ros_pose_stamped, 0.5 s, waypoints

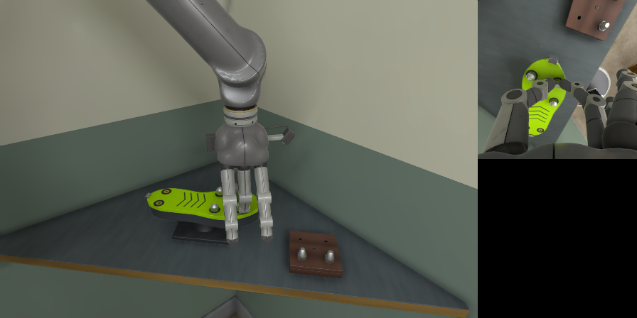R 562 124 106, 1 0 -100, -45 -89 -1, 7, tips 0 -16 175, 30 112 167, 0 14 178, -30 112 166. Base. Camera 294 -288 461, 47 75 -47, 84 -54 -1
pose: {position: {x: 0.5619, y: 0.1238, z: 0.1056}, orientation: {x: -0.973, y: 0.231, z: -0.006, w: 0.001}}
gripper: {position: 0.0069}
thumb: {thumb_x: 0.0000, thumb_y: -0.0164, thumb_z: 0.1751}
index: {index_x: 0.0303, index_y: 0.1119, index_z: 0.1670}
middle: {middle_x: 0.0000, middle_y: 0.0138, middle_z: 0.1775}
ring: {ring_x: -0.0303, ring_y: 0.1120, ring_z: 0.1664}
base: {forward: 0.0000, left: 0.0000, turn_left: 0.000}

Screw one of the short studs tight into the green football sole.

pose: {position: {x: 0.5572, y: 0.1263, z: 0.1055}, orientation: {x: -0.993, y: 0.122, z: 0.000, w: -0.002}}
gripper: {position: 0.0218}
thumb: {thumb_x: 0.0000, thumb_y: -0.0243, thumb_z: 0.1752}
index: {index_x: 0.0303, index_y: 0.1179, index_z: 0.1630}
middle: {middle_x: 0.0000, middle_y: 0.0223, middle_z: 0.1776}
ring: {ring_x: -0.0303, ring_y: 0.1181, ring_z: 0.1624}
base: {forward: -0.0001, left: 0.0000, turn_left: 0.001}
